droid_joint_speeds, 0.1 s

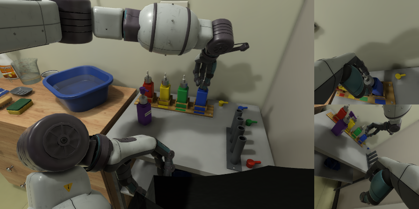R joints 16 -4 -52 138 -67 -115 19, 377 -19 911, 0 -39 -92, 95 -29 12, 50, tips 22 23 154, 30 93 155, 6 93 154. L joints 107 15 -96 75 50 -88 101, 875 -13 940, -1 0 -100, -81 -59 1, 26, tips 21 -32 154, 30 -84 155, 5 -72 155. Torso joints 479. Base. Camera 163 -145 1306, 74 37 -57, 44 -90 -2

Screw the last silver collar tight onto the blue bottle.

[0.00, 0.00, 0.00, 0.00, 0.00, 0.00, 0.00, 0.58, 0.000, 0.000, 0.000, 0.000, 0.000, 0.000, 0.000, 0.000, 0.000, 0.00, 0.40, 0.04, 0.23, 0.21, 1.22, -1.75, 0.81, 0.000, 0.000, 0.000, 0.000, 0.000, 0.000, 0.000, 0.017, 0.000, 0.000, 0.000, 0.000, 0.00]
